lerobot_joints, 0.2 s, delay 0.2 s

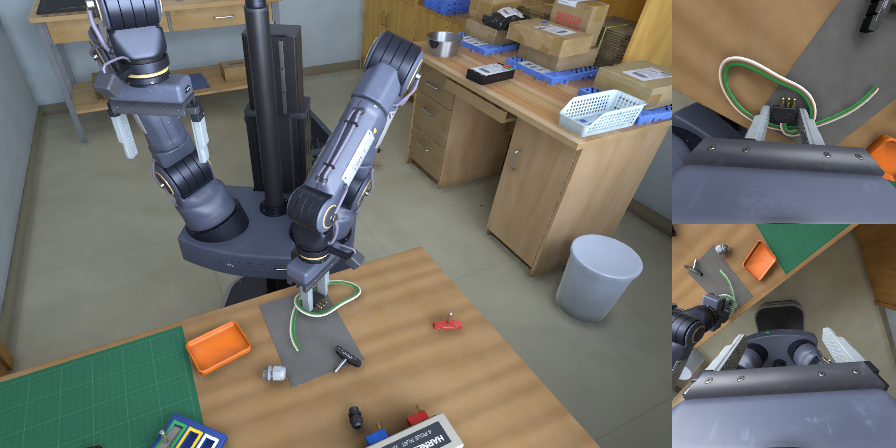R joints -48 21 -9 57 -13 115 35, 371 -64 338, 0 0 -100, 0 -100 0, 110. L joints -15 14 -2 118 -23 55 90, 366 170 14, 0 0 -100, 87 -49 0, 41. Torso joints 330. Base. Camera 973 265 697, -78 -7 -63, -10 100 1
{"right_j1.pos": -48.5, "right_j2.pos": 20.7, "right_j3.pos": -9.3, "right_j4.pos": 56.7, "right_j5.pos": -13.4, "right_j6.pos": 115.2, "right_j7.pos": 35.0, "right_grip.pos": 100, "left_j1.pos": -15.5, "left_j2.pos": 14.3, "left_j3.pos": -1.6, "left_j4.pos": 117.9, "left_j5.pos": -23.5, "left_j6.pos": 55.1, "left_j7.pos": 89.6, "left_grip.pos": 37, "t1.pos": 329.5, "forward.pos": 0.0, "left.pos": 0.0, "turn_left.pos": 0.0}

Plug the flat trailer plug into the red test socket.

{"right_j1.pos": -48.5, "right_j2.pos": 20.7, "right_j3.pos": -9.3, "right_j4.pos": 56.5, "right_j5.pos": -13.4, "right_j6.pos": 115.4, "right_j7.pos": 35.0, "right_grip.pos": 100, "left_j1.pos": -15.6, "left_j2.pos": 13.9, "left_j3.pos": -1.5, "left_j4.pos": 117.6, "left_j5.pos": -23.3, "left_j6.pos": 55.9, "left_j7.pos": 89.4, "left_grip.pos": 1, "t1.pos": 329.0, "forward.pos": 0.1, "left.pos": 0.0, "turn_left.pos": 0.0}
